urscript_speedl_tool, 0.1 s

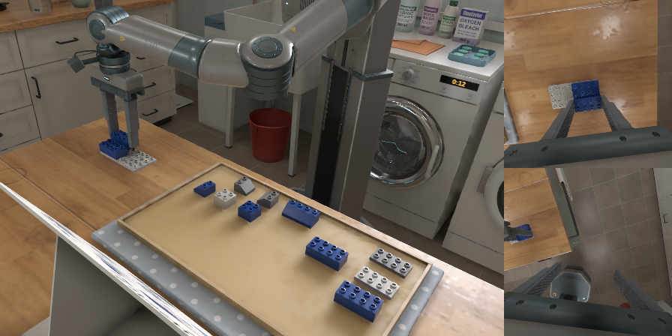R -386 276 1205, 0 100 0, -45 0 89, 128. L -283 493 904, 0 100 0, -79 0 61, 63. Base. Camera 1390, 2 53 85, 100 -4 0

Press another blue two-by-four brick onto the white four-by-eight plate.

speedl(in_tool([0.000, 0.000, 0.000, 0.00, 0.00, 0.00]), a=5) # right
rq_move(0) # right
speedl(in_tool([0.008, -0.006, 0.020, 0.00, 0.00, 0.00]), a=5) # left
rq_move(156) # left
set_base([0.000, 0.000, 0.00])
